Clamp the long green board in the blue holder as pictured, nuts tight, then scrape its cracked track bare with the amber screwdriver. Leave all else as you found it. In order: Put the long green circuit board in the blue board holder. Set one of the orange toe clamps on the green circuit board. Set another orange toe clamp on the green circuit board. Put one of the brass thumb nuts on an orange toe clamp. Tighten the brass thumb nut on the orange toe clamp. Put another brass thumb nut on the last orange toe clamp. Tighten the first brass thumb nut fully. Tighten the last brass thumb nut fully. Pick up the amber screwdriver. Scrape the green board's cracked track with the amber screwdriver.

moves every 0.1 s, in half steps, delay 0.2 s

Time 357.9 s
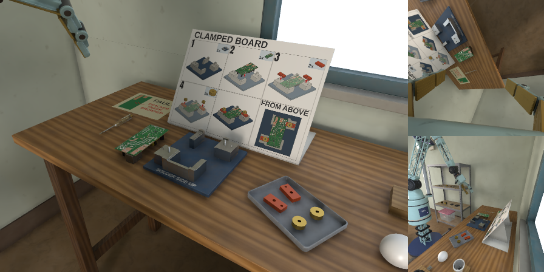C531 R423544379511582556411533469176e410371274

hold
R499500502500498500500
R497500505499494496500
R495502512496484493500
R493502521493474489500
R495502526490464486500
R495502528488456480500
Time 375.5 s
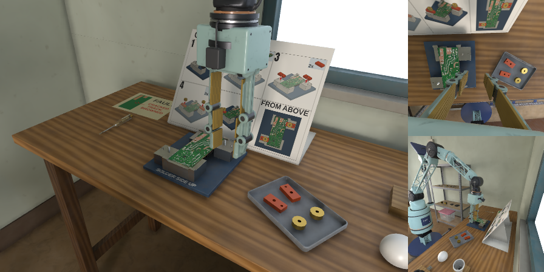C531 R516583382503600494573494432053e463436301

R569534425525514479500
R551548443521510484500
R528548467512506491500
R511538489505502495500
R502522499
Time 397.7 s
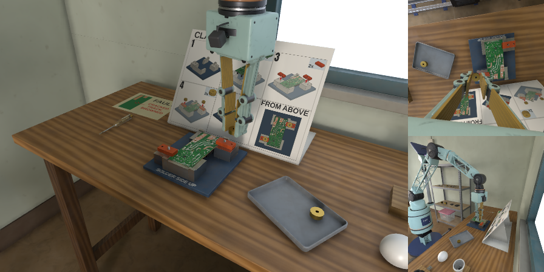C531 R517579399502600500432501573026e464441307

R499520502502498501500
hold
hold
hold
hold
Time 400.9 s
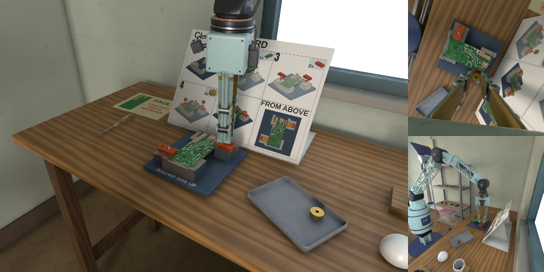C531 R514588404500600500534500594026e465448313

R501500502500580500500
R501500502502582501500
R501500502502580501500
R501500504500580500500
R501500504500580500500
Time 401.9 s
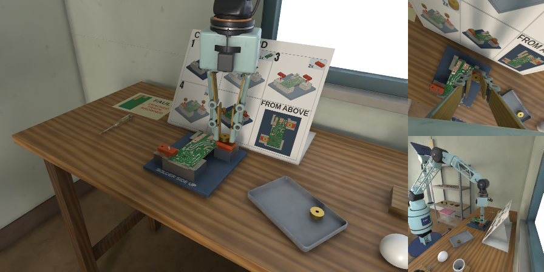C531 R514588405500600500595500469026e465447313

R500500500501580502500
R500500500501580502500
R500500500500580500500
R500500500500580500500
R500500500502580499500
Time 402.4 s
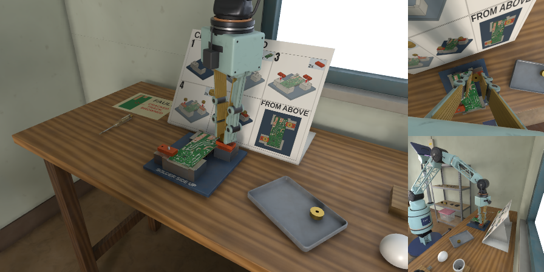C531 R515588405500600501547500412025e465447313

R499500502501582502500
R499500502501582502500
R499500502501580502500
R501500502502580499500
R501500502502580499500
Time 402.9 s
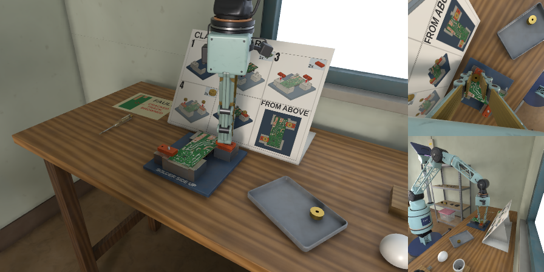C531 R515588404500600500472500404025e465448313

R499500502502580499500
R499500504502580501500
R501500504502580501500
R501500504500582500500
R501500504500580500500
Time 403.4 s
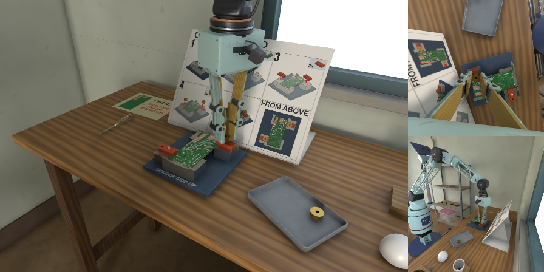C531 R514588404500600500413500451025e465447313

R501500504502580499500
R501500504504556499510
R501500504502492499508
R501500504500440500500
R500500500500420500500
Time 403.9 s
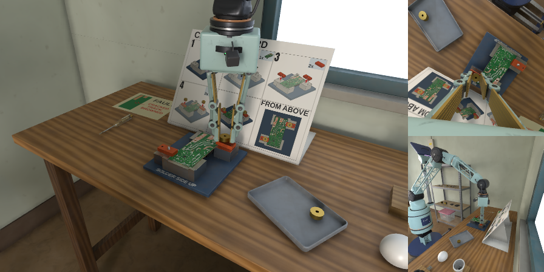C531 R514588404500600500402500519026e465447313

R500500500500416500500
R502500499500418500500
R500502500500420500500
R500500500500420500500
R500500500500420500500
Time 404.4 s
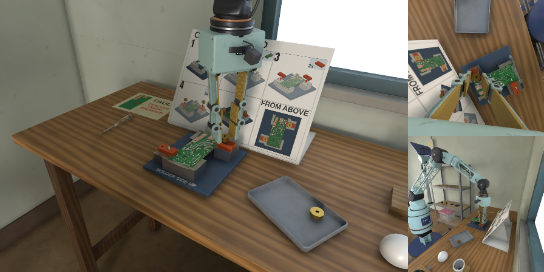C531 R514588405500600500412500452034e465448313

R500500500500420500500
R500500500500420500500
R500500500500420500500
R500500500500420500500
R500500500500420500500
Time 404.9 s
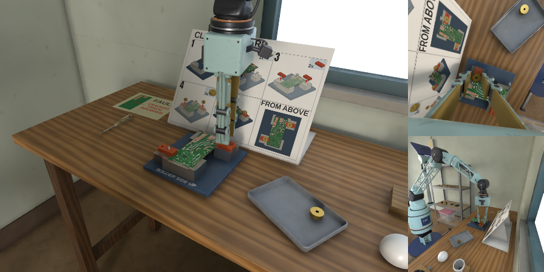C531 R514588405500600500470500405034e465448313

R499500498500420500500
R500500500500420500500
R500500500500420500500
R500500500500420500500
R500500500500420500500
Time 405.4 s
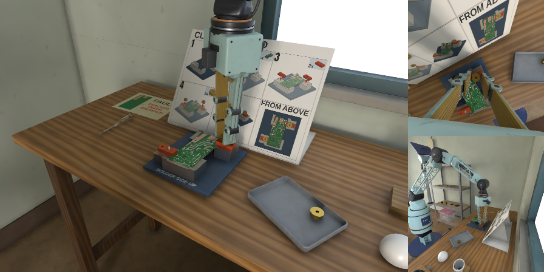C531 R514588405500600501545501411034e465448313

R500500500500418500500
R500500500500418500500
R500500500502420499500
R500500500501422498500
R500500500499420498500
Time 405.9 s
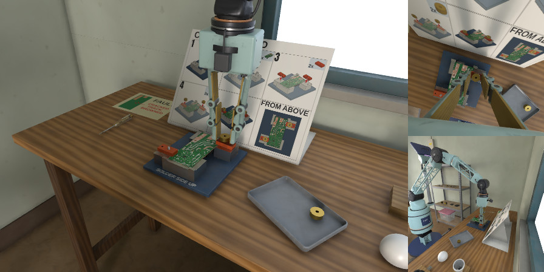C531 R514588405499600500595501468034e465448313

R500500500500420500500
R500502500500420500500
R499500498500420500500
R500500500500420500500
R502500499500420500500
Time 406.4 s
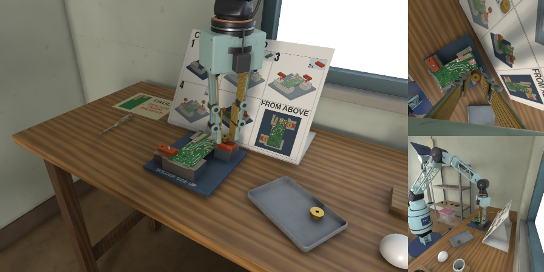C531 R514589405500600501590500543034e465447313

R500500500499420498500
R500500500499420498500
R498498501500418500500
R500500500500420500500
R500500500500420500500
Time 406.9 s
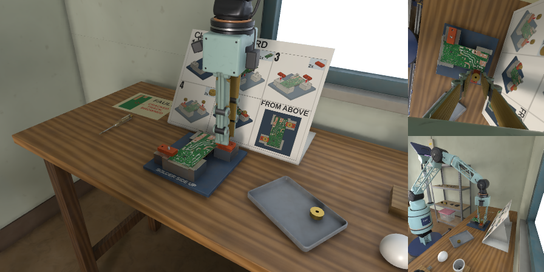C531 R514589405500600500535500594034e465448313

R500500500500420500500
R500500500500420500500
R500500500500420500500
R500500500500422500489
R500500500500462500500
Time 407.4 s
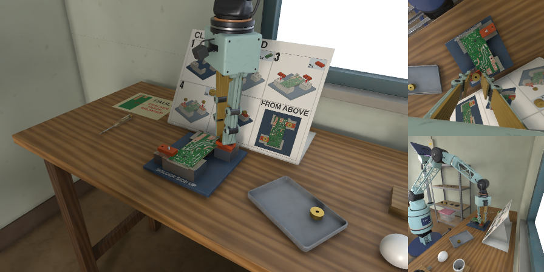C531 R514588405500600500459500591034e465448313

R500500500500528500500
R500500500500570500500
R500500500500582500500
R500500500500584500500
R501500502500582500500
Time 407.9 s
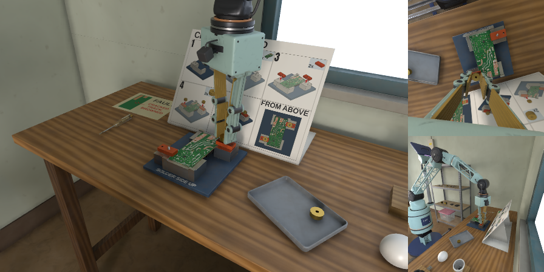C531 R514588405500600500452500588026e465448313

R501500502500580500500
R501500502500580500500
R501500502500580500500
R501500502500580500500
R501500502502580499500
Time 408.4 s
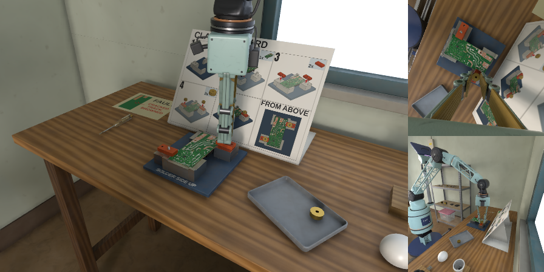C531 R514588404500600500528500596026e465448313

R501500502502580499500
R501500502500582500500
R501500502501580502500
R501500502502580499500
R501500502502580499500
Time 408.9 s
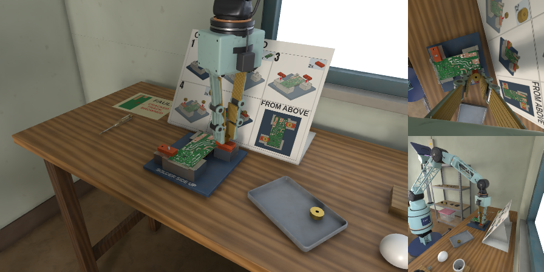C531 R514588404500600500587500549026e465448313

R501500504500580500500
R501502504501580502500
R501502502500580500500
R501500502500580500500
R501500502500580500500
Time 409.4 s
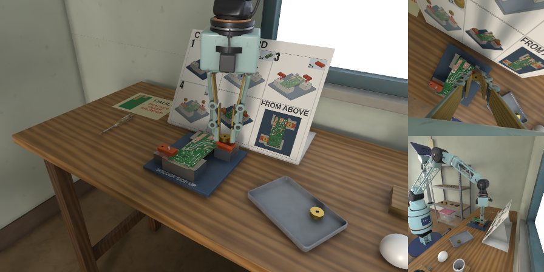C531 R514589404500600500597500475026e465448313

R502500501502582499500
R501500502502582499500
R501500502500580500500
R501500502501580502500
R501500502502580499500
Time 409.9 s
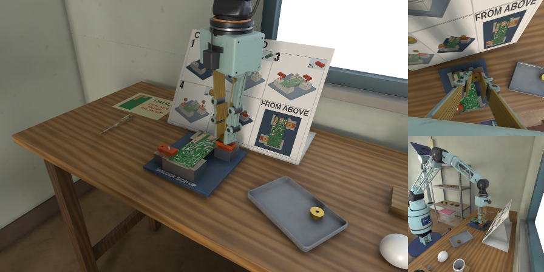C531 R514589404500600501551500414025e465447313

R501500502502580499500
R501500502500580500500
R502500501501582502500
R501500502502580499500
R501500502502580499500
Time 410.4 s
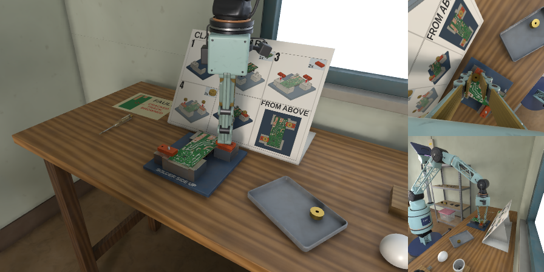C531 R514589404500600500477500403026e465448313

R501502502500580500500
R501502502500580500500
R501502502502580499500
R501502502502580499510
R502500501502580499508
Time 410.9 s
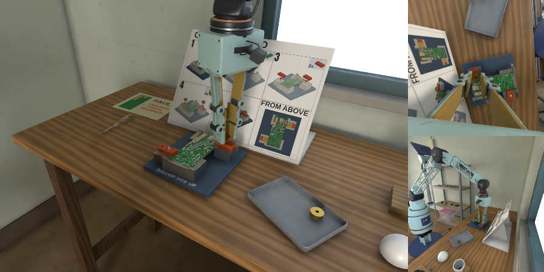C531 R514589404500600500416500446025e465448313

R502500501500580500500
R500500500500576500500
R500502500500550500500
hold
hold
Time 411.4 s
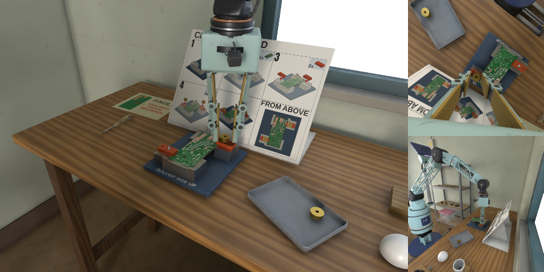C531 R515589405500600500402500519034e465448313

hold
R500500500500466500500
R500500500500432500500
R500500500500420500500
R500500500500418500500
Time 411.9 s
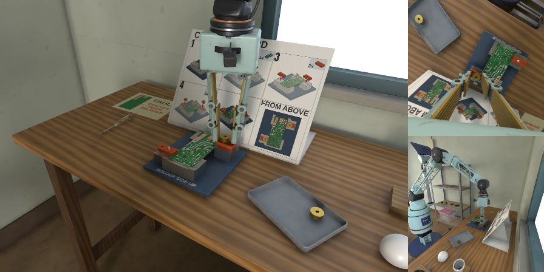C531 R515589405500600500401500517034e465448313

R500500500500418500500
R500500500500420500500
R500500500500420500500
R500500500500420500500
R500500500500420500500
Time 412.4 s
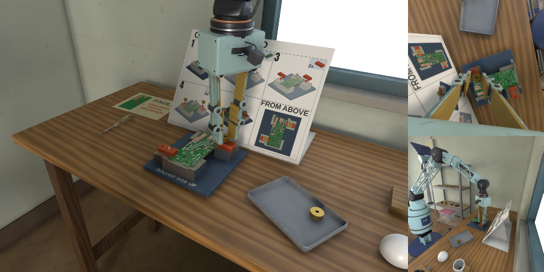C531 R515589405500600500418501443034e465448313

R500500500500420500500
R500500500500420500500
R500500500500420500500
R500500500500420500500
R500500500500420500500
